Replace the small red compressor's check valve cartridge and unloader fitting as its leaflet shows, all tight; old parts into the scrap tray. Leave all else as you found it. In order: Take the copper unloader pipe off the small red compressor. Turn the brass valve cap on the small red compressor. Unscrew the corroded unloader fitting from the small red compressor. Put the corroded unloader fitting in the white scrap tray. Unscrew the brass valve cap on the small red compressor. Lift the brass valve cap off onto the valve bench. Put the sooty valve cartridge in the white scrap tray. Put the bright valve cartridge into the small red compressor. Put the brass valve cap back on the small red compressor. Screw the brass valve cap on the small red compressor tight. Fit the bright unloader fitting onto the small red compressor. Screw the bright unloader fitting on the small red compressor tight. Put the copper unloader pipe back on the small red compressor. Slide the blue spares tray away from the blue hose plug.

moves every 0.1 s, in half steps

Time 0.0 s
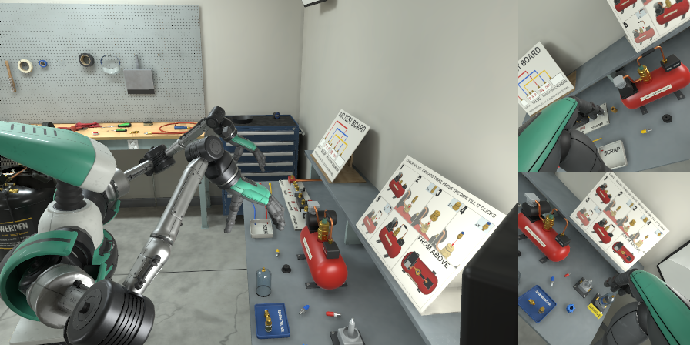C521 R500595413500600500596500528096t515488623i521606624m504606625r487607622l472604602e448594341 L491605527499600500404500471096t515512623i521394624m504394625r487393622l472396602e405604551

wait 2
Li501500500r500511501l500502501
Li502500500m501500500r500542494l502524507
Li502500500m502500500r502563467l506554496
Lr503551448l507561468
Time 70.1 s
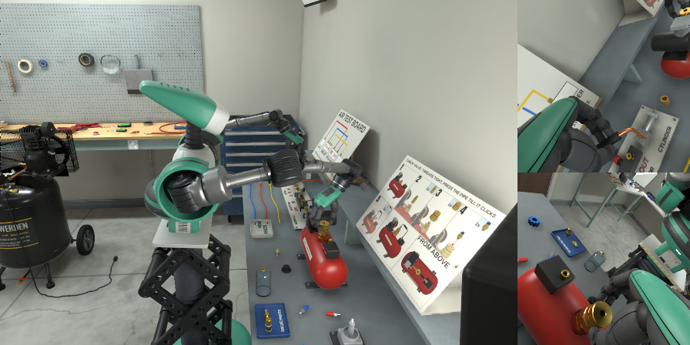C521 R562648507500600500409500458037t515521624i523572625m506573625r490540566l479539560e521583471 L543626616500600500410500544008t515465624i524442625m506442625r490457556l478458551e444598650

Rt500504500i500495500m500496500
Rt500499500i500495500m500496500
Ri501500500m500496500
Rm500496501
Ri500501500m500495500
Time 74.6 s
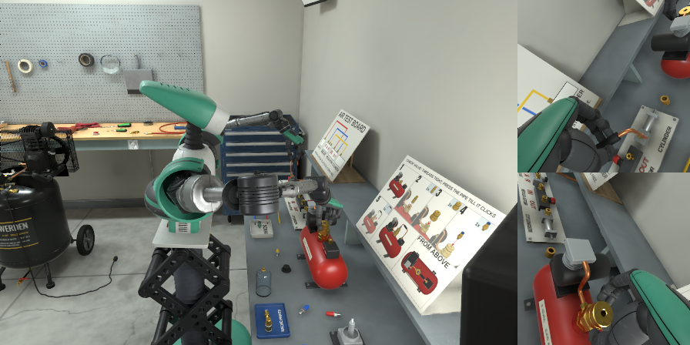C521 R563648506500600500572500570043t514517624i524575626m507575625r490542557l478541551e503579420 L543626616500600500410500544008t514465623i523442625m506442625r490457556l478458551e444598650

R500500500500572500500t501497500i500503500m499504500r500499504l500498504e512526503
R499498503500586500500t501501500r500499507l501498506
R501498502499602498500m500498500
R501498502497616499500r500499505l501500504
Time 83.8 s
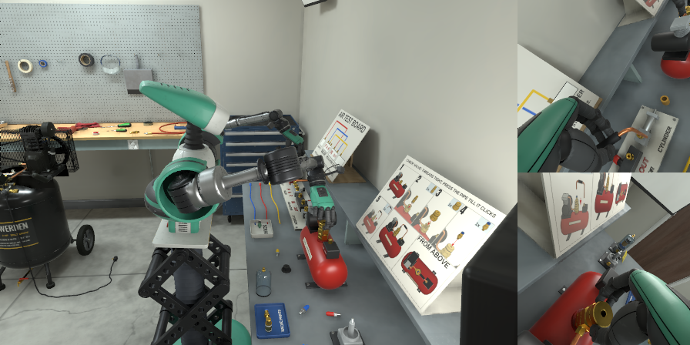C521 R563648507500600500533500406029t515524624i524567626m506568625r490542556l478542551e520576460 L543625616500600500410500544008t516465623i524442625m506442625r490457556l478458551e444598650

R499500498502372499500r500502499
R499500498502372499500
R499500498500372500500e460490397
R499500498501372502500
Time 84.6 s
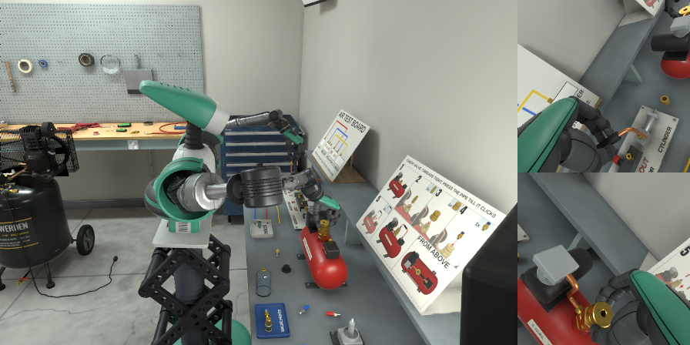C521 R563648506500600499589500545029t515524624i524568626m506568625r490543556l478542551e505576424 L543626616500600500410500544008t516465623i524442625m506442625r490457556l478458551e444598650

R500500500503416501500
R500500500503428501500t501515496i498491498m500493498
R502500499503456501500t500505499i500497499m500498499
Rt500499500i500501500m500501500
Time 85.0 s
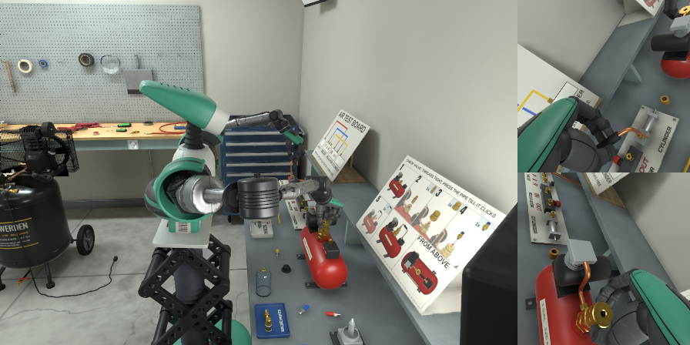C521 R563648506500600500564500577030t515523624i524568626m506569625r490543556l478542551e503580419 L543626616500600500410500544008t516465623i524442625m506442625r490457556l478458551e444598650

R499500498500500500500t500499500i500502500m500502500
R499500498500510500500t500499500i500502500m500502500 Lt500488496m500506497
R500500500500536500500t500498500i500502500m500502500e501498502
R500500500498564501500t500494500i500507500m500506500r500499502l500499501e508502507
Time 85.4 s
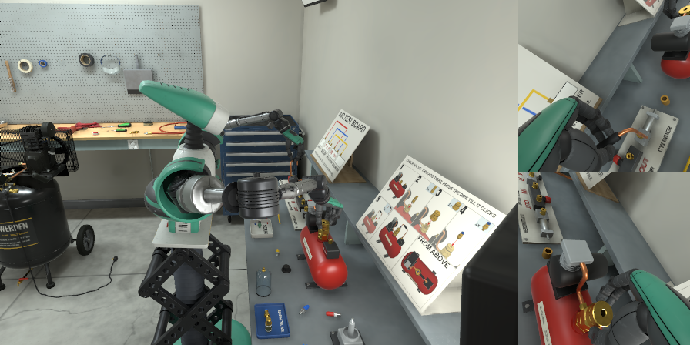C521 R563648506500600500575500566035t515521624i525571626m506571625r490543556l478542551e503580419 L543626616500600500410500544008t515465623i524442625m506442625r490457556l478458551e444598650

R498500501500582500500t500495500i499507500r500498504l501498503
R500498500499596498500t500497500i499505500r500497505l501497504
R501498502497608499500i500501500r500499506l501499505
R501498502497618499500i500499500
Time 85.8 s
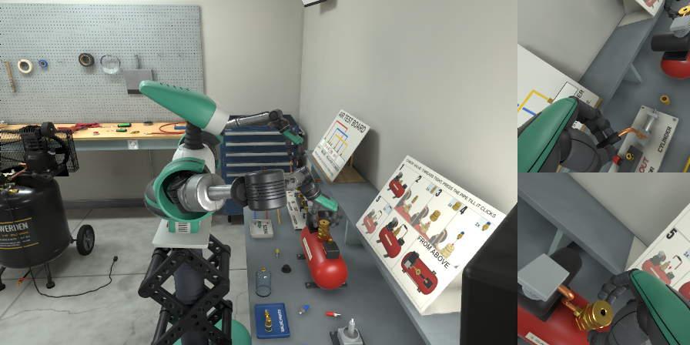C521 R563648506500600501600501493045t515517624i524577626m506576625r490541563l479539557e510577430 L543625616500600501410500544008t515465623i524442625m506442625r490457556l478458551e444598650

R501498502497624499500r500501503l500500503e552476604
R501498502497628499500r500500502
R501498502496630502500r500500502l500500502
R498500501496630502500
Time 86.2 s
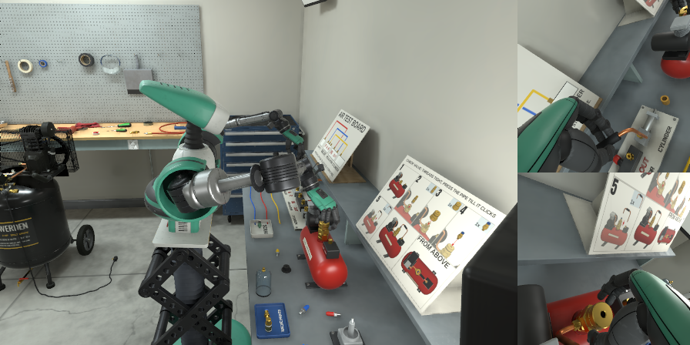C521 R563647506500600501557501418045t515517624i524576626m506576625r490541565l479539559e518577451 L543626616500600501410500544008t515465623i524442625m506442625r490457556l478458551e444598650

R498500501496628502500r500499501e524506601
R498500501496628502500r500499501
R498498501498628501500e513522573
R496500502498628501500
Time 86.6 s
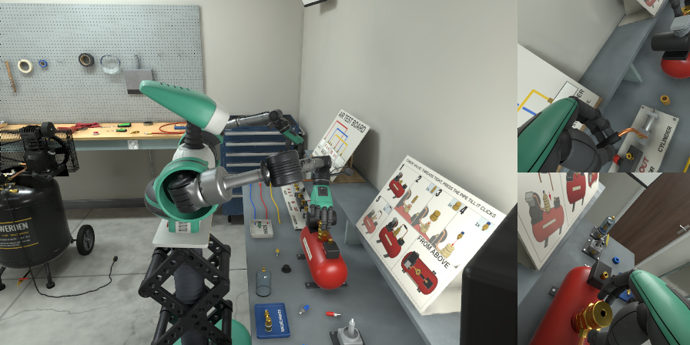C521 R562648507500600500482500402045t515517624i524576626m506576625r490540566l479539559e521580463 L543626616500600500410500544008t515465623i524442625m506442625r490457556l478458551e444598650

R498498501498628501500
R500500500500626500500e509536524
R499500498500626500500
R499500498500626500500
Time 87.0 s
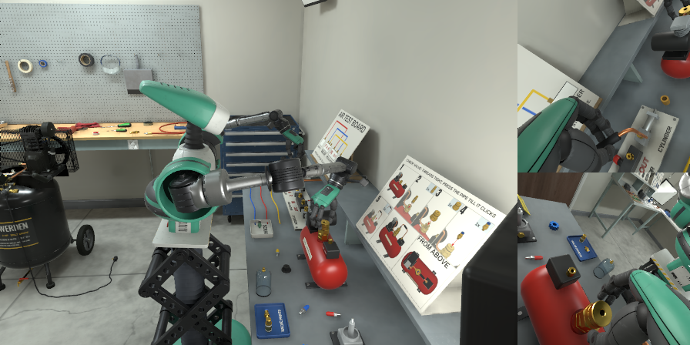C521 R562648507500600500413500451045t515517624i524576626m506576625r490540566l479539559e523587469 L543626616500600500410500544008t515465623i524442625m506442625r490457556l478458551e444598650

R499500498500628500500t500502500i500497500m500498500
R501500497500628500500t500505500i500494500m500495500
R501500497500624500500t500505500i500494500e487494409
R499498498502588499500t500505500i500494500m501495500
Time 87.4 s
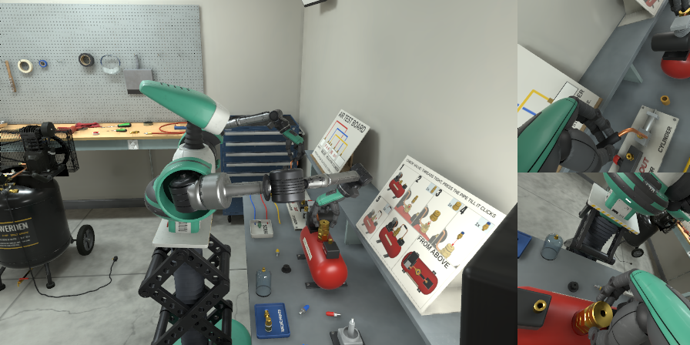C521 R562648506500600499406500535035t515521625i524570626m506572625r490540566l479539559e522589457 L543626616500600500410500544008t515465623i524442625m506442625r490457556l478458551e444598650

R500496500502540499500t500504500i500494500m501495500
Rt500501500i500499500m500495500
R501500502502500499500t500503499i500497499m500499499 Lt502488496
Rt501511497i499493498m499496498r500500498l500500499
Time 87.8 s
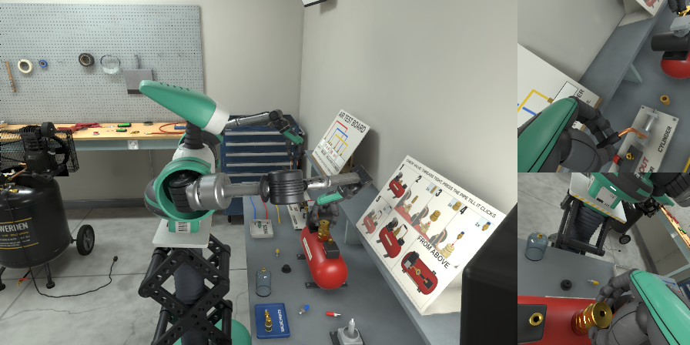C521 R562648507500600500410500543032t515522624i524568626m506569625r490540566l479539559e521588452 L543626616500600500410500544008t515465624i524442625m506442625r490457556l478458551e444598650

Rt501517496i499491498m500494498r500500497l501500497
hold
R498498501500496500500i498490498m500494498r500500497l501501497
R498498501500460500500r500500497
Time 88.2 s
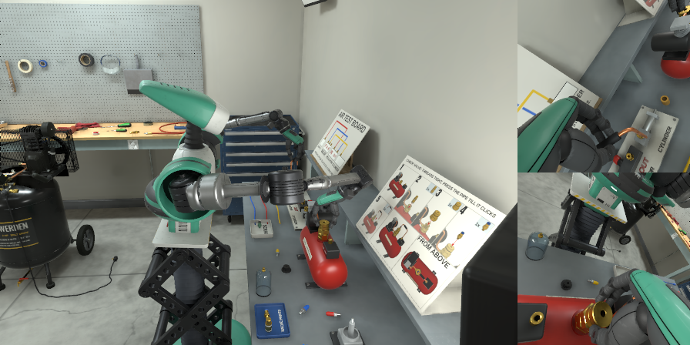C521 R562648506500600500409500540030t515523624i524568626m506569625r490540562l479540556e521588452 L543626616500600500410500544008t516465624i524442625m506442625r490457556l478458551e444598650

R500500500500412500500t500516497m500493498l500500498
R501500502500380500500t501518496i499489497r500500497l500500498
R499500503500372500500t501520495i499488497m500491497l500500498
R498498501500372500500t501521494i498487496r500501497l500501498
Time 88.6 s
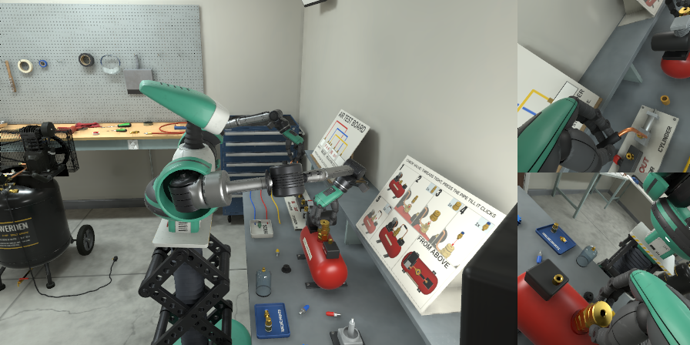C521 R562648507500600501407500463029t515524624i525568626m506568625r490540559l479540553e523589466 L543626616500600500410500544008t516465624i524442625m506442625r490457556l478458551e444598650

R498498501500370500500l500501498e495468527
R500498500500370500500
R500498500499370498500r499501499l500501498
R500498500499370498500e485448467
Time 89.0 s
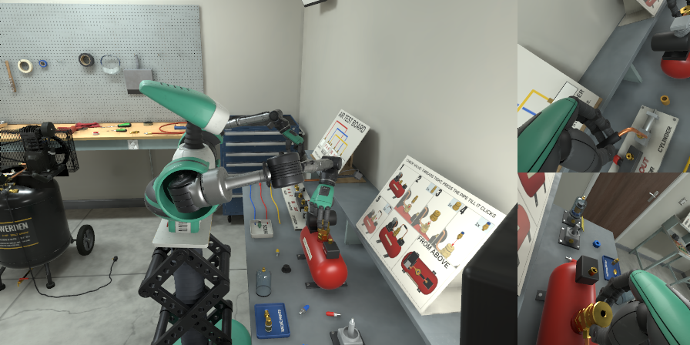C521 R562647506500600501471501404029t515524624i524568626m506568625r490541557l478542551e522582467 L543626616500600500410500544008t516465624i524442625m506442625r490457556l478458551e444598650

R500500500500370500500
R500500500500372500500r500501499
R500500500500372500500
R500500500500372500500
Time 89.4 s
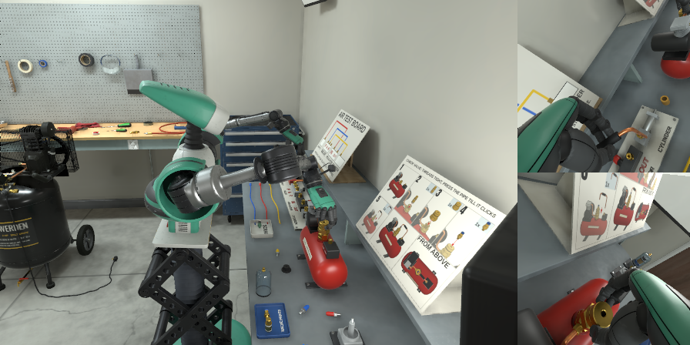C521 R563647507500600500557500418029t515524624i524568625m506568625r490542556l478542551e518573455 L543626616500600500410500544008t516465624i524442625m506442625r490457556l478458551e444598650

R499500498501372502500
R499500498503372501500e457492392
R497500499503372501500
R497500499502378499500
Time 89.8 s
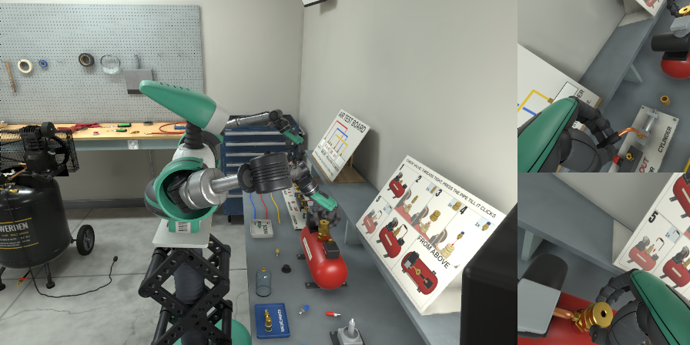C521 R563647507500600499600500503029t515524624i524568625m506568625r490542556l478542551e508573430 L543626616500600500410500544008t516465624i524442625m506442625r490457556l478458551e444598650

R497500499503384501500
R499500498503394501500
R499500498503408501500e473524455
R499500498503418501500
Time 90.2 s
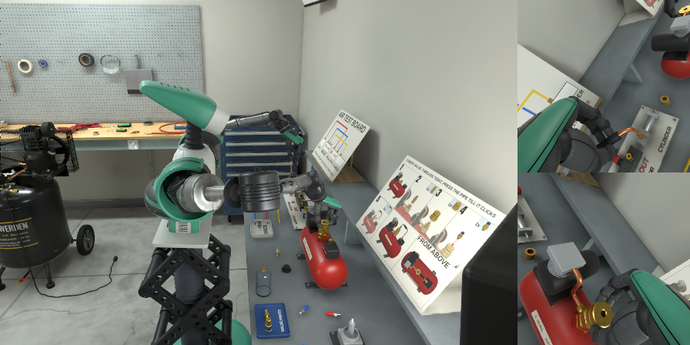C521 R563647507500600499580500560029t514524624i524568625m506569625r490542556l478542551e503577421 L543626616500600500410500544008t516465624i524442625m506442625r490457556l478458551e444598650

R500500500503432501500t501512497i499493498m500494498
R502500499503462501500t500502500i500499500m500499500
Rt500499500i500501500m500501500
R499500498t500499500i500502500m500502500
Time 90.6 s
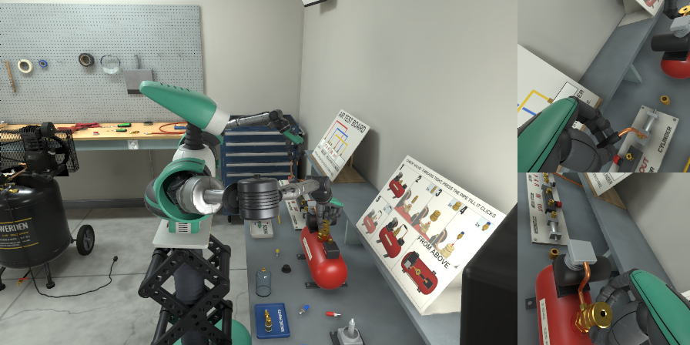C521 R563647506500600500564500577033t515522624i524569626m506570625r490542556l478542551e503581419 L543625616500600500410500544008t516465624i524442625m506442625r490457556l478458551e444598650

R499500498500514500500t500499500i500502500m500502500
R499500498500544500500t500498500i500502500m500503500e501498502
R498500501498570501500t500495500i500507500m500506500r500499502l500499502e511516506
R499500503500588500500t500496500i500506500m500505500r500499504l500499503e523522516
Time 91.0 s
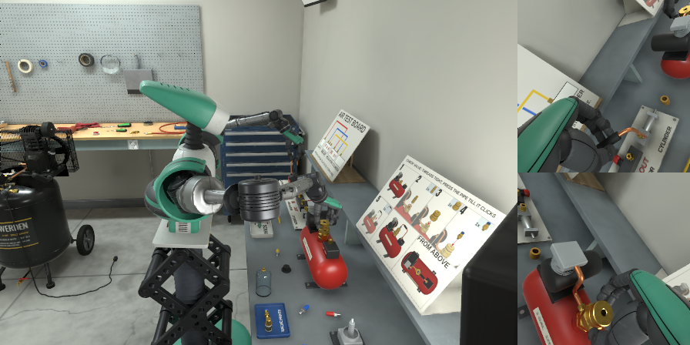C521 R562648506499600500586501552041t514519624i524574626m506575625r490541557l478541552e503581419 L543625616500600500410500544008t516465624i524442625m506442625r490457556l478458551e444598650

R501500502500602500500i500504500l501498506
R501498502499612498500r500499506l500499503
R501498502497618499500
R501498502497620499500r500499504l500500502
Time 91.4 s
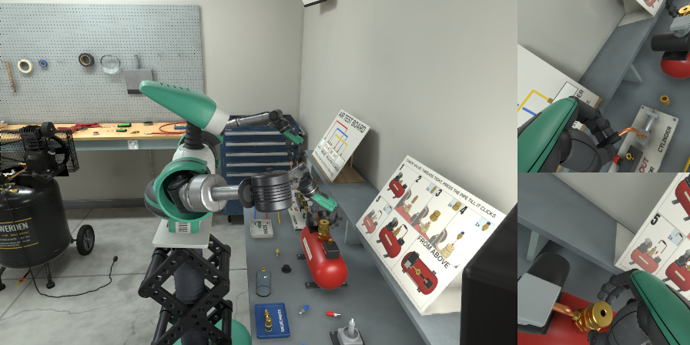C521 R562647506500600501597500477044t514517624i524577626m506576625r490540564l478540555e511581430 L543626616500600501410500544008t516465624i524442625m506442625r490457556l478458551e444598650

R501500502496622502500r500500502e548482610
R500498500496622502500r500500502
R500498500496622502500l500500502e530488609
R498500501496622502500e518482608
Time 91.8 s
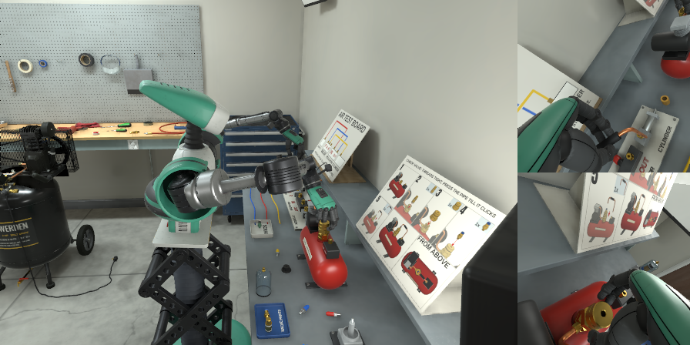C521 R563648506500600501548501412044t514517624i524577626m506576625r490540566l478540558e519579450 L543626616500600501410500544008t516465624i524442625m506442625r490457556l478458551e444598650

R498498501496622500500e510484599
R498496501497622499500l501500501
R498498501498622501500
R498500501501620502500l501499501
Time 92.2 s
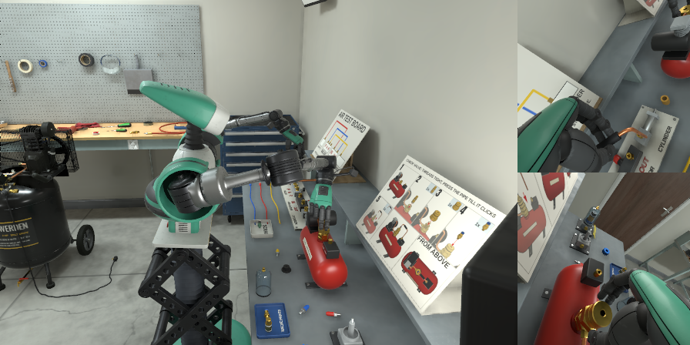C521 R562647507500600500465500406044t514517624i524577626m506576625r490540566l479540559e521580466 L543626616500600500410500544008t516465624i524442625m506442625r490457556l478458551e444598650

R500500500501620502500e509538524
R500500500500620500500
R500500500498620501500
R499502498498618501500t501505500i500495500m500496500
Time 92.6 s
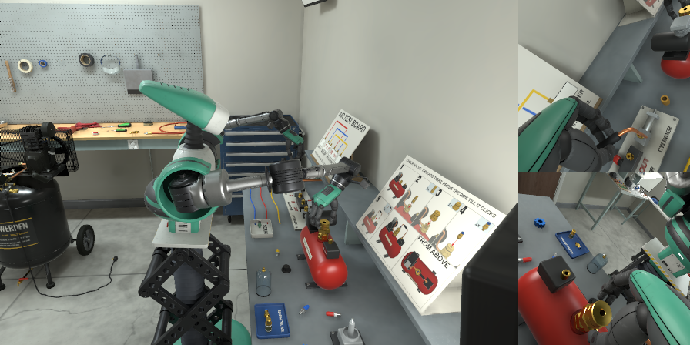C521 R562647507500600500407500463044t514517624i524576626m506576625r490540566l479539560e523588468 L543626616500600500410500544008t516465624i524442625m506442625r490457556l478458551e444598650

R499500498500620500500i500494500m500495500
R501498497502604499500t500505500i500494500
R499498498502560499500t500504500i500494500m500495500
R500498500502520499500t500504500i500494500m500495500
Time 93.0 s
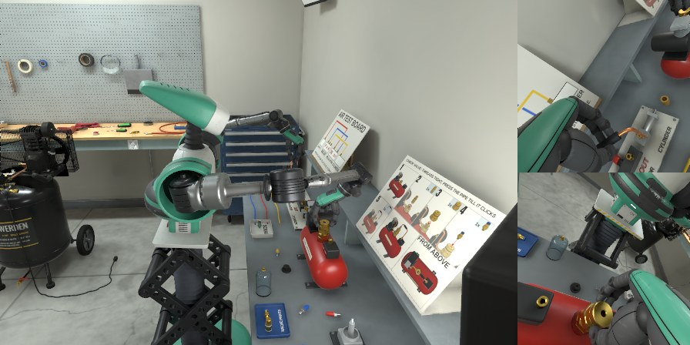C521 R562647506500600500402500520033t515522625i524569626m506570625r490540566l479539560e523589458 L543625616500600501410500544008t516465624i524442625m506442625r490457556l478458551e444598650

Rt500499500i500496500m500495500
R501500502500500500500t500503499i499497499m500499499
R500500500t501512497i499493498m500496498r500501498l500500498
R500500500500496500500t502521495i498490497m500493497r500500497l500500497
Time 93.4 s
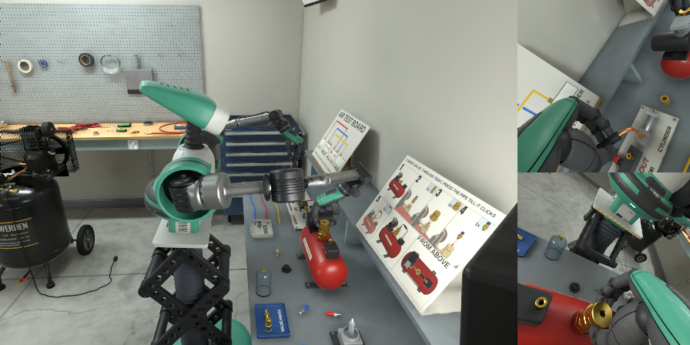C521 R562647507500600500402500520031t515523624i524568626m506569625r490540565l479539559e522590458 L543626616500600500410500544008t516465624i524442625m506442625r490457556l478458551e444598650

R500500500502460499500t502523494i498488497m500491497r500500497l501500497e504492533
R498500501502414499500m499490497r500500497l501501497
R498498501500384500500i498487496r500500497
R498498501500376500500r500500497l500500498
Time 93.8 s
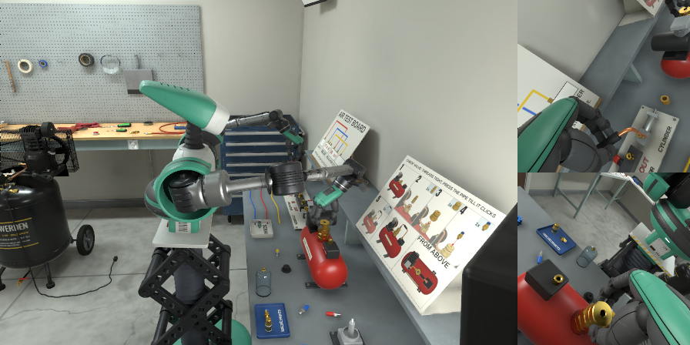C521 R562647507500600501407500462029t516524624i524568626m505568625r490540561l479540555e523588466 L543626616500600500410500544008t516465624i524442625m506442625r490457556l478458551e444598650

R500498500500376500500m500492497r500500497l500500498
R500496500500376500500
R500496500499376498500t500521494r500501497l500501498e491456489
R500498500499374498500
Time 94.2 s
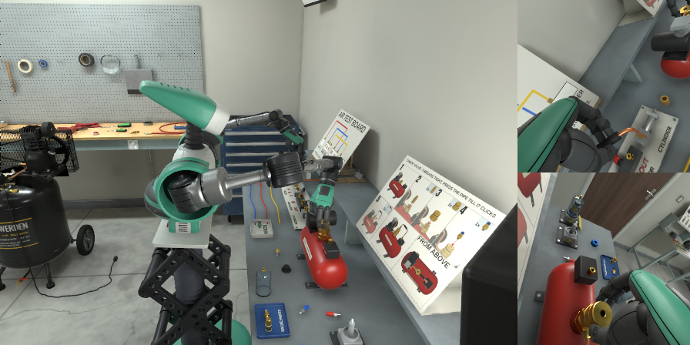C521 R562647507500600500468500405029t516524624i524568625m505568625r490541558l479540553e522582467 L543626616500600500410500544008t516465624i524442625m506442625r490457556l478458551e444598650

R500498500500374500500
R500496500500374500500t500521494r499501499l500501498e481454443
R500496500502376499500
R500496500502376499500
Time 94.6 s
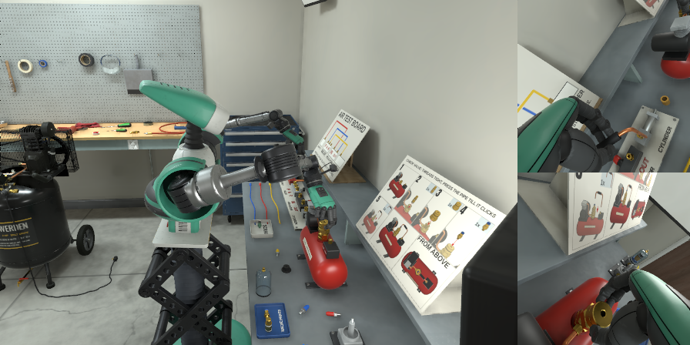C521 R563647507500600500553500415029t515524624i524568625m505568625r490542557l478541551e518573456 L543625616500600500410500544008t516465624i524442625m506442625r490457556l478458551e444598650

R500498500501376502500t500521494i499488497r500501499
R500496500500376500500e461490399
R499496498502378499500
R497498499503378501500
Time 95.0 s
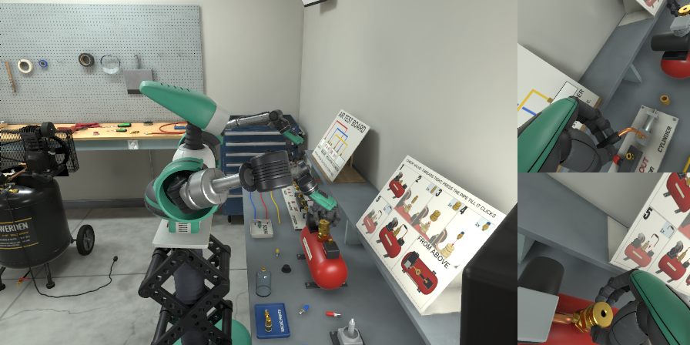C521 R563647507500600499599500485029t513524624i525567625m506568625r490542556l478541551e511571437 L543626616500600500410500544008t516465624i524442625m506442625r490457556l478458551e444598650

R499496498503384501500e453524407
R499498498503390501500
R499496498502414499500
R500494500502454499500
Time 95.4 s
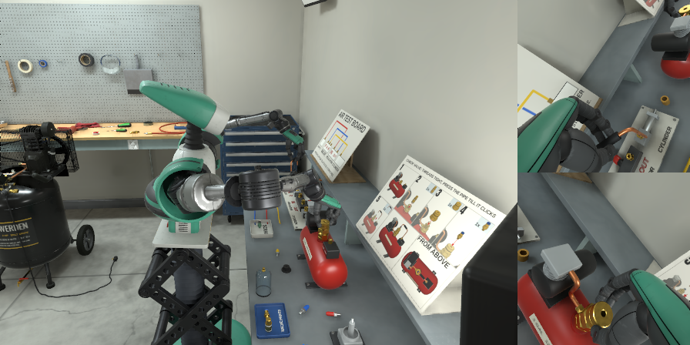C521 R563647506501600499585500552029t513524624i525568625m506569625r490542556l478541551e503577421 L543626616500600500410500544008t516465624i524442625m506442625r490457556l478458551e444598650

R500488500503486501500
R500482500t503521495m500490497r500501500
R502474499
R502464499
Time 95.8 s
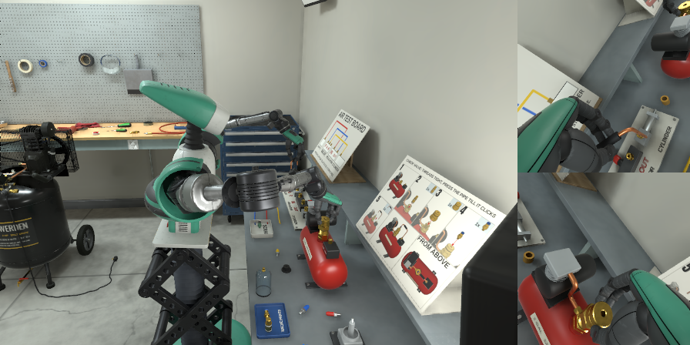C521 R563643507500600500585500553029t514524624i525567625m506568625r490543556l478541551e502576420 L543626616500600500410500544008t516465624i524442625m506442625r490457556l478458551e444598650

R501458497
R500462500e491482500
R498474501
R498488501
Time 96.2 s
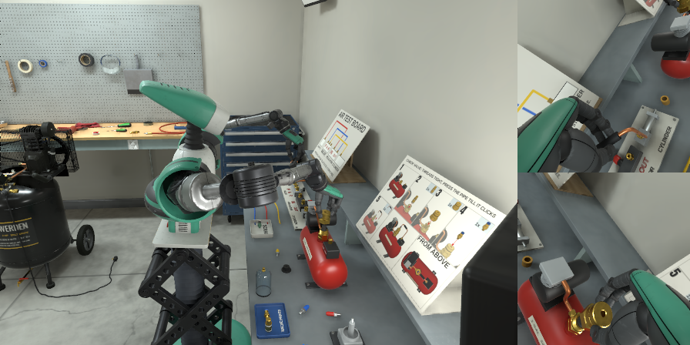C521 R563637506500600500585500553029t514524624i525567625m506568625r490543556l478541551e501573420 L543626616500600500410500544008t516465624i524442625m506442625r490457556l478458551e444598650

hold
hold
hold
Rt503521494i497488497
R505498502
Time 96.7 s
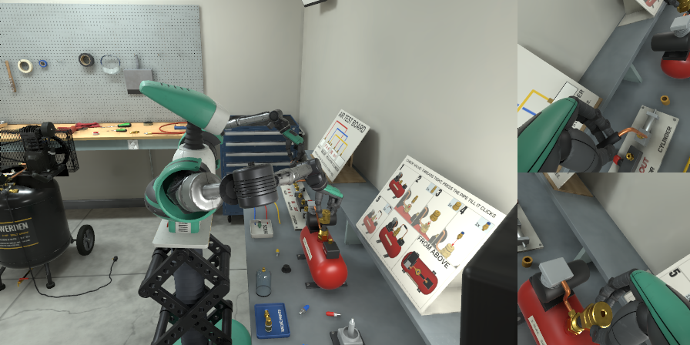C521 R563637506500600500585500553029t514524624i524568626m506568625r490543556l478541551e501573420 L543626616500600500410500544008t516465624i524442625m506442625r490457556l478458551e444598650

R517494508500504500500
R533492516500508500500
R555488525500514500500
R574486532500518500500
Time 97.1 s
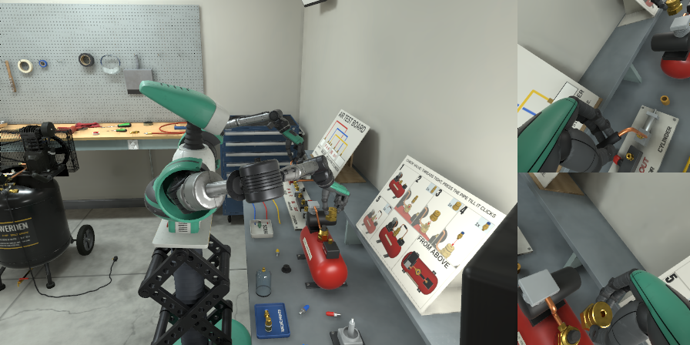C521 R571635510499600500589501547029t515524624i523568626m506568625r490543556l478541551e505573425 L543626616500600501410500544008t516465624i524442625m506442625r490457556l478458551e444598650

R583486537499520498500
R587490537499520498500
R587498537499520498500e540504578
R585504538501518497500e537508582
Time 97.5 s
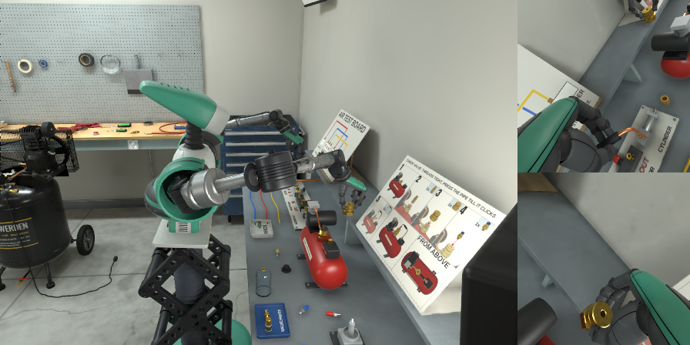C521 R588634518499600500594501534029t515524624i523568626m506568625r490543556l478541551e513573440 L543626616500600501410500544008t516465624i524442625m506442625r490457556l478458551e444598650

R585510538501518497500
R577514533501516497500
R560516525499512498500
R538518516499508498500
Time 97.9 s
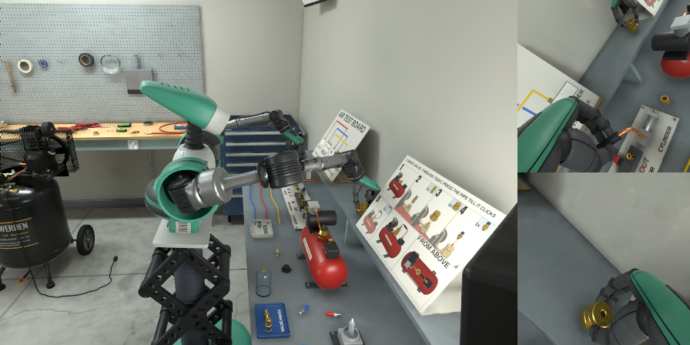C521 R602637524499600500597501525029t515524624i523568626m506568625r490543556l478541551e519578456 L543626616500600500410500544008t516465624i524442625m506442625r490457556l478458551e444598650

R517518508
R505514502
R499508498
R499504498t501512497i499493498m500495498
